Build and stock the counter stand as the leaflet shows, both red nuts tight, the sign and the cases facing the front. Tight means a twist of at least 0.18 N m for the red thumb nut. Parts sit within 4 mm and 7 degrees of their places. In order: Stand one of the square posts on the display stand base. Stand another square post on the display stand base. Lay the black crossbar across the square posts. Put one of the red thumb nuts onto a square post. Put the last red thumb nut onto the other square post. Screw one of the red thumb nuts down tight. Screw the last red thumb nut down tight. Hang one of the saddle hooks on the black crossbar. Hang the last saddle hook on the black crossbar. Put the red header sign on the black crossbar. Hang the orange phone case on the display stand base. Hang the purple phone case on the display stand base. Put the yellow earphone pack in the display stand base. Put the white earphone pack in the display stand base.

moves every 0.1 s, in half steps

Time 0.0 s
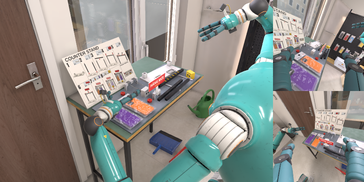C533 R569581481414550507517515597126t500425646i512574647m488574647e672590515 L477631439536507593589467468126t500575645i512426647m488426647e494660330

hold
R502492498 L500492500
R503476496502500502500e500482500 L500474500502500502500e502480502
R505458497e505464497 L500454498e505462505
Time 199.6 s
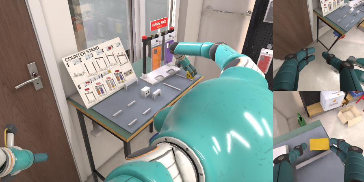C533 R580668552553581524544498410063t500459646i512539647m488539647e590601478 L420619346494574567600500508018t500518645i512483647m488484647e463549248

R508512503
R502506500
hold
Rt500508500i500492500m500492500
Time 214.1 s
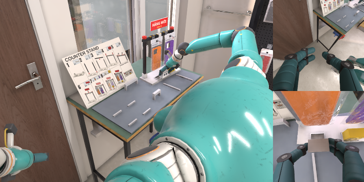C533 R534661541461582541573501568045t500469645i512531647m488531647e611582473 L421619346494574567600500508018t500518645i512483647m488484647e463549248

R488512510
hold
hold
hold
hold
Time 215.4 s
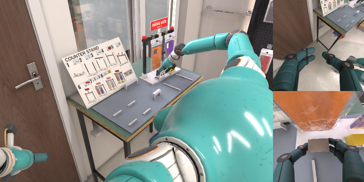C533 R530663544461582541573501568045t500469645i512531647m488531647e606586475 L421619346494574567600500508018t500518645i512483647m488484647e463549248

R493502505
R493502507500502500500
R493502507
R493502505
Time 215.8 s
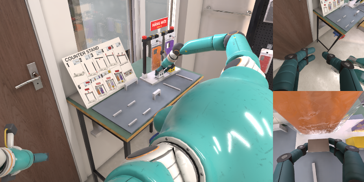C533 R529663546462583542574500567045t500469645i512531647m488531647e604588476 L421619346494574567600500508018t500518645i512483647m488484647e463549248

R495506503
R498508502
R500510500
R500510500
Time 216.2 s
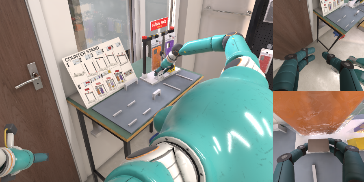C533 R528665546462583542574500567045t500469645i512531647m488531647e603589476 L421619346494574567600500508018t500518645i512483647m488484647e463549248

R500512500
R500512500
R500508500
R500508500
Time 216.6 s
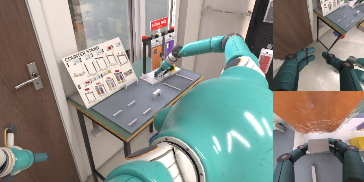C533 R528667546462583542574500567045t500469645i512531647m488531647e603590476 L421619346494574567600500508018t500518645i512483647m488484647e463549248

hold
hold
hold
R500500500500500500500
hold
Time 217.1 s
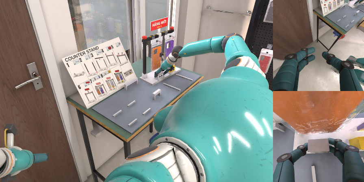C533 R528667546462582542574500567045t500469645i512531647m488531647e603590476 L421619346494574567600500508018t500518645i512483647m488484647e463549248

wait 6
Rt500507499i500494499m500494499
Rt500502500i500498500m500498500
Rt500499500i500501500m500501500
Rt500498500i500503500m500503500
Rt500497500i500504500m500504500
Rt500496500i500505500m500505500
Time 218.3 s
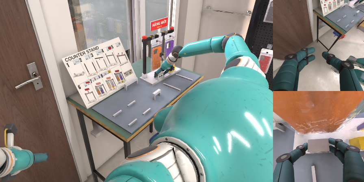C533 R528667546462582542574500567049t500466646i512533647m488533647e603590476 L421619346494574567600500508018t500518645i512483647m488484647e463549248

Rt500496500
hold
Rm500501500
hold
R502496498
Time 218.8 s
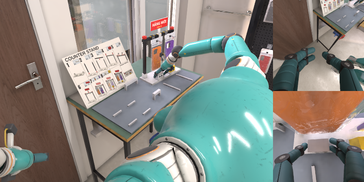C533 R528667546462582542574500567057t500462646i512537647m488537647e603590476 L421619346494574567600500508018t500518645i512483647m488484647e463549248

R512480490
R520462477500498500500
R520448458500492500500
R517444440500484502500
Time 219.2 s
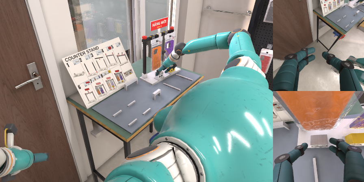C533 R531660541461582541572500569057t500462646i512537647m488537647e609583474 L421619346494574567600500508018t500518645i512483647m488484647e463549248

R509444425499474504500
R503448411501466504500
R499448407501464504500
R498448405501462504500
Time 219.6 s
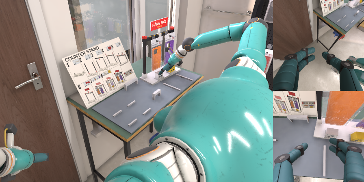C533 R532648523450580532556501583058t500462646i512537647m488537647e620570467 L421619346494574567600500508018t500518645i512483647m488484647e463549248

R497448407501462504500
R497450407499462506500
R497450407499462506500
R499448407501462506500
